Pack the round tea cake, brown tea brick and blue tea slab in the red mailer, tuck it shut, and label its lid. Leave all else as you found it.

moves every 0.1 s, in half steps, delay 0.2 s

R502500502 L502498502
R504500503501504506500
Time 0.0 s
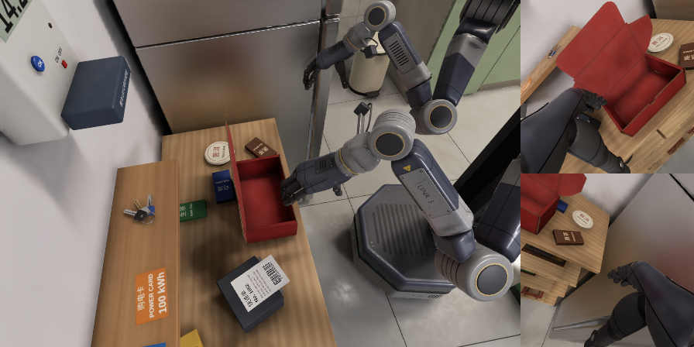C554 R544651437500600500400500506096t515488623i521606624m504606625r487607622l472604602e609646391 L523643334501600500600499493096t515512623i521394624m504394625r487393622l472396602e593641290

R506500501501512516500
R506500499502518523500
R506500499504520527500
R506500501506520527500
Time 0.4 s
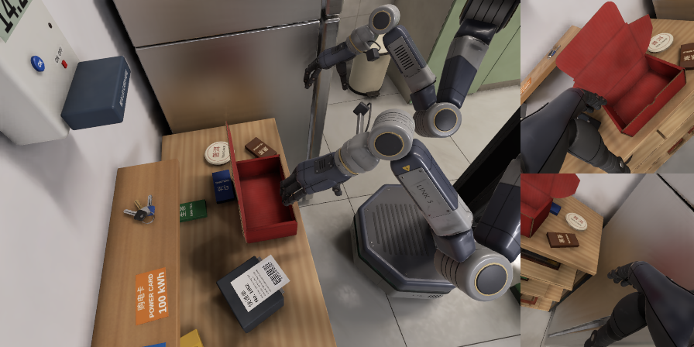C554 R544652437492600501401492512096t515488623i521606624m504606625r487607622l472604602e613648391 L523643334501600500600499493096t515512623i521394624m504394625r487393622l472396602e593641290

R506500501504518523500
R504498503504512515500
hold
R502500502
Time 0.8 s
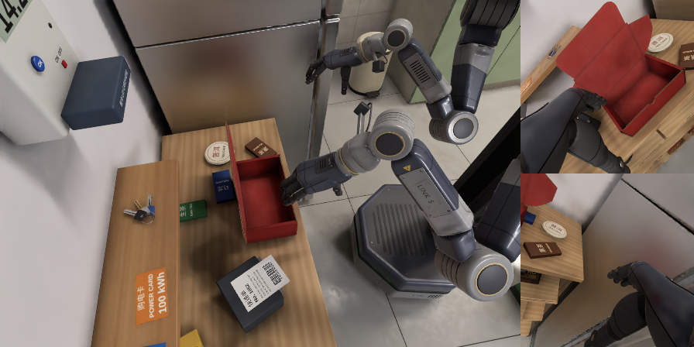C554 R545652437475596507407474525096t515488623i521606624m504606625r487607622l472604602e628658393 L524643334501600500600499493096t515512623i521394624m504394625r487393622l472396602e593641290

R502500500
hold
Re498510512
Re493528539
Re491540557
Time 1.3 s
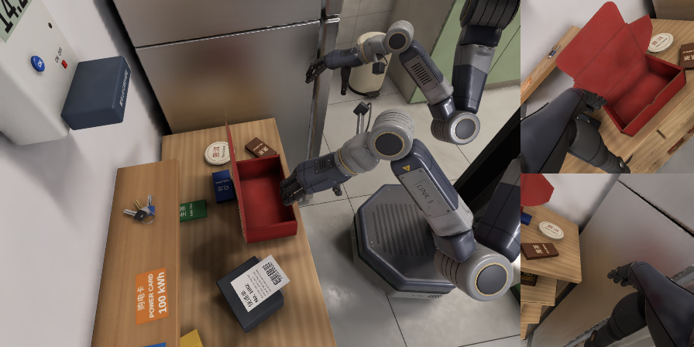C554 R544651437474596508407473526096t515488623i521606624m504606625r487607622l472604602e630659394 L523643334501600500600499493096t515512623i521394624m504394625r487393622l472396602e592641290

Re490538561
Re490532559
Re491526555
Re491522553
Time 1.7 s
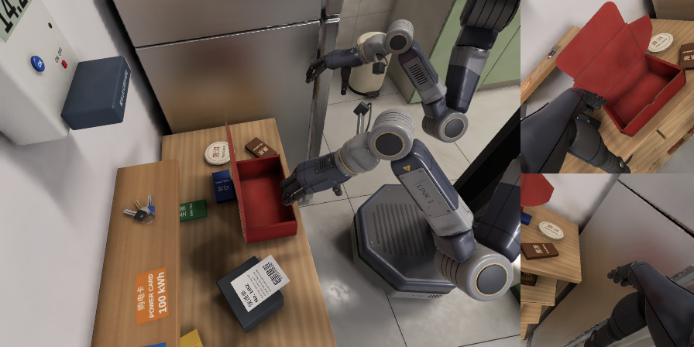C554 R545651437474596508407473526096t515488623i521606624m504606625r487607622l472604602e629666405 L523643334501600500600499493096t515512623i521394624m504394625r487393622l472396602e592641290

Re490518549
Re491514543
hold
hold
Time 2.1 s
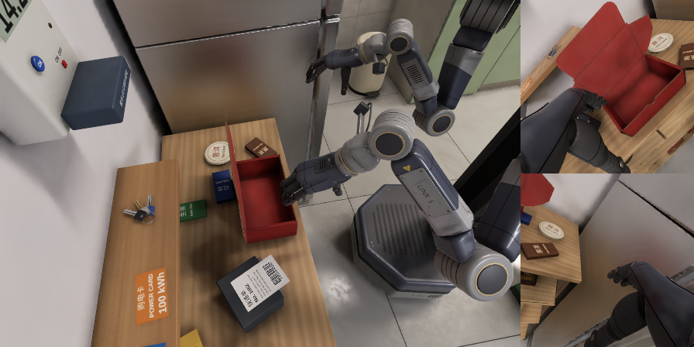C554 R545651437474596508407473526096t515488623i521606624m504606625r487607622l472604602e626672419 L523643334501600500600499493096t515512623i521394624m504394625r487393622l472396602e593641290

hold
Lt500501500i500498500
Lt500507497i500492496m500495498r500498499
Lt498514492i500486492m500487492r500491495l500495497
Lt500520488i500480487m500484489r500488492l499491494
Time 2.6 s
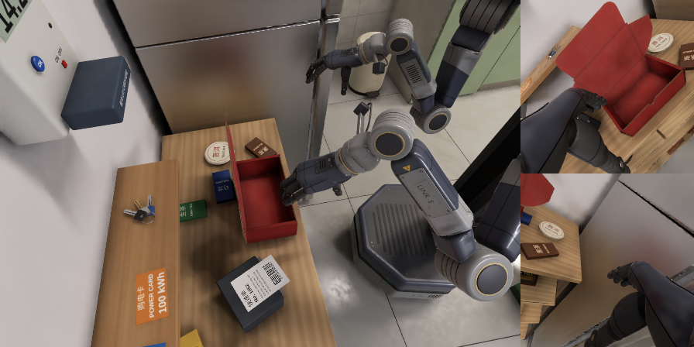C554 R545651437474596508407473526096t515488623i521606624m504606625r487607622l472604602e626672420 L523643334501600500600499493096t515512623i521394624m504394625r487393622l472396602e593641290

Lt500518487i500481485m500485488r500480486l498484486
Lt500511490i500488490l498484484
Lt500505494i500494493m500491493
Lr500496496
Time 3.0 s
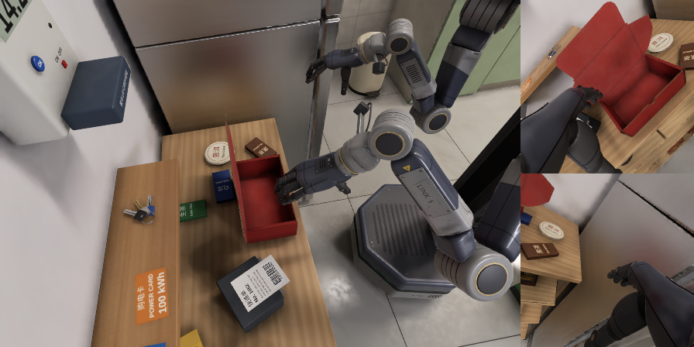C554 R545651437474596508407473526096t515488623i521606624m504606625r487607622l472604602e626672420 L523643334501600500600499493096t515531612i521376614m504378615r487380613l471388597e593641290

Ll499496495
R502494488501494504500 L512502504500504502500t500494506i500505504m500505504r500506505l501505505
R502484462503486509500 L525506510499514506500t500490509i500510509m500510509r500505504
R502474439504478515500 L538508514501522506500t500488509i500511509m500512510r500512510l501505506
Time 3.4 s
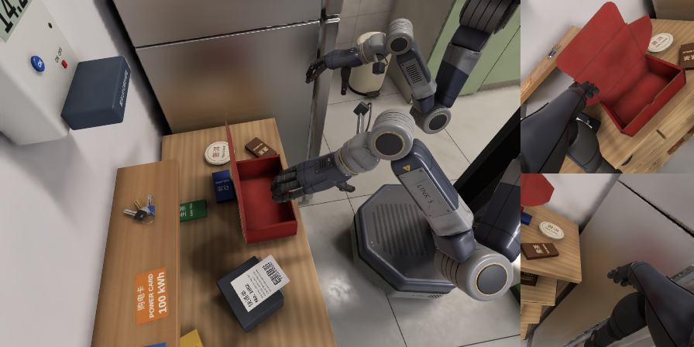C554 R544651436473596508407472525096t515488623i521606624m504606625r487607622l472604602e627672420 L524643335501600500600499493096t515536607i521371607m504370608r487370605l470378587e593641290

R502468425503472517500 L550506516501526506500t500490506i500511508m500511508r500511508l500505504
R503462419503470519500 L558500516501530504500t500493504i500506504m500506504r500505504
R504456417501468520500 L566492517502532500500i500504503m500504502r500504503
R511446423499470516500 L564486517501526496500i500504502m500503501r500502501
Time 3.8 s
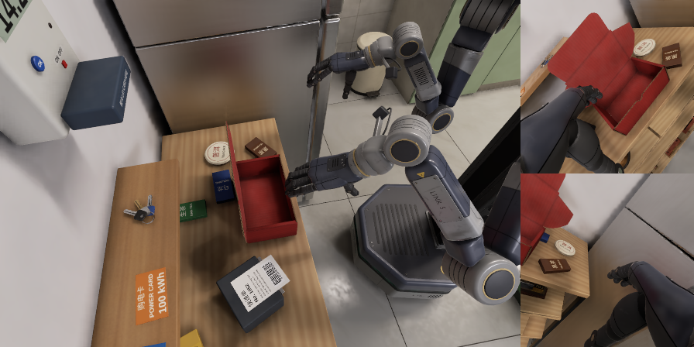C554 R544645422462592504408462508096t515488623i521606624m504606625r487607622l472604602e629673420 L532645338496600500597504476096t515523617i521383618m504383619r487383616l472387596e601647289

R519432432498472512500 L555480513497516493500t500506496i500501501m500501501e498484488
R525428447496478510500 L537482508497508493500t500501499
R526434466497484506500 L517490505t500492503i500504502m500502501
R521452483498490502500 L506496503t501478507i500512504m500506501
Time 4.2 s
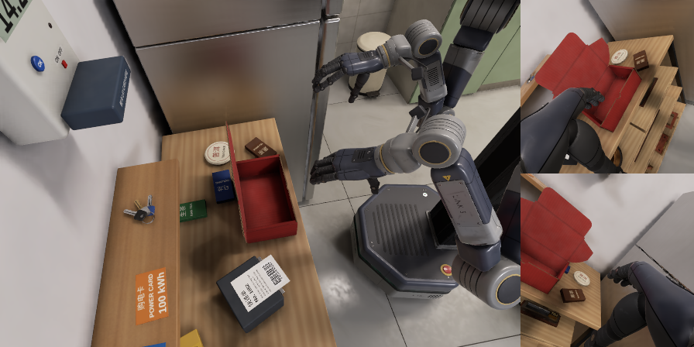C554 R546634407452588496413452490096t515488623i521606624m504606625r487607622l472604602e626671415 L544642340498600501592502460096t515521618i521387620m504386621r487385617l472388597e603647287

R511478496 Lt500499501i500500499m500499500
Lt500507498i500495498
Lt500511496m500496499
hold
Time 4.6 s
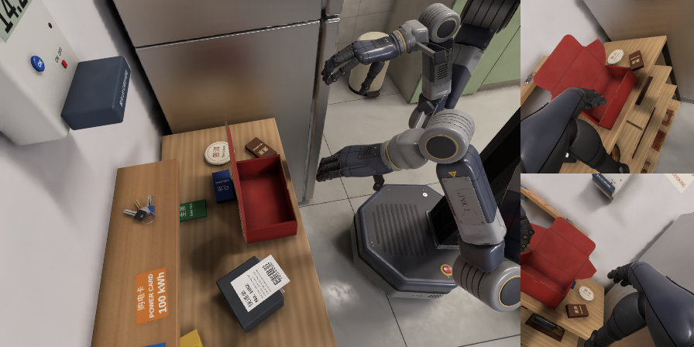C554 R550624401451586490415450484096t515488623i521606624m504606625r487607622l472604602e620665407 L546641341499600500591501459096t515509622i521394622m504389622r488385617l472388597e602646286

Lt500501499
hold
R504498503 L504498503
L503496505
hold
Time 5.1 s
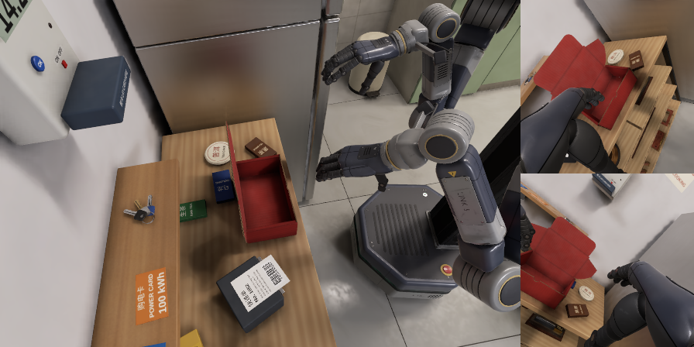C554 R550624401451586490415450484096t515488623i521606624m504606625r487607622l472604602e620665407 L546641341500600500591501459096t515520618i521386620m504385621r488385617l472388597e602646286

hold
hold
B503498499
B513491498
B526482496
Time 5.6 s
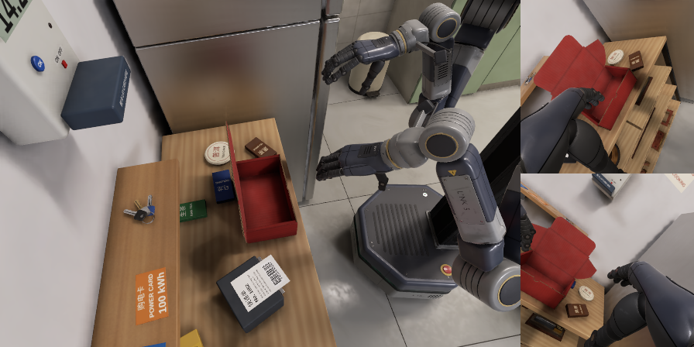C554 R550624401451586490415450484096t515488623i521606624m504606625r487607622l472604602e620665408 L546641341500600500591501459096t515520618i521386620m504385621r488385617l472388597e601646287

B537475494
B542471492
B540472493
R504498499 B533477494
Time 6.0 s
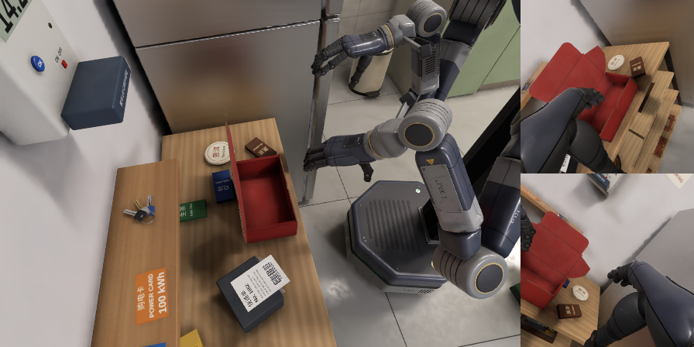C554 R541623410450586491415449485096t515488623i521606624m504606625r487607622l472604602e611665415 L537641349499600501591501458096t515520618i521386620m504385621r488385617l472388597e591646295

L511496494 B522485496
B509494498
hold
hold
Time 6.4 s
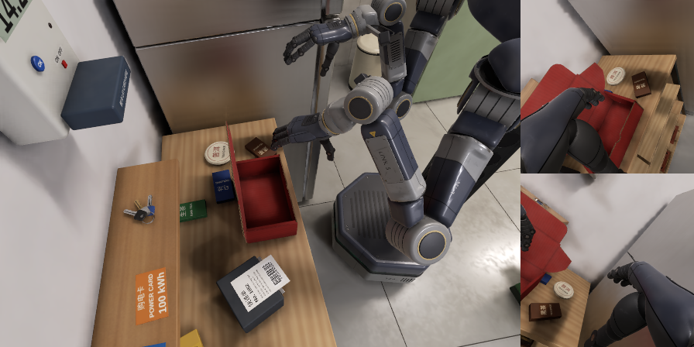C554 R525624425451586491415450487096t515488623i521606624m504606625r487607622l472604602e597665428 L520641365500600500590500457096t515520618i521386620m504385621r488385617l472388597e574646308

hold
hold
hold
hold
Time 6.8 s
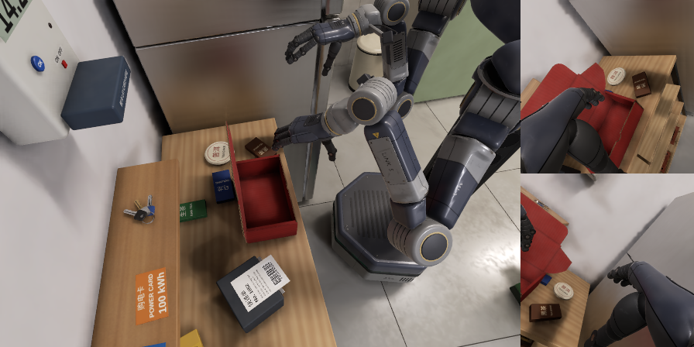C554 R527623423450586492415449486096t515488623i521606624m504606625r487607622l472604602e597665427 L522641363499600501590501457096t515520618i521386620m504385621r488385617l472388597e575646307

hold
hold
hold
L486514526498500502500
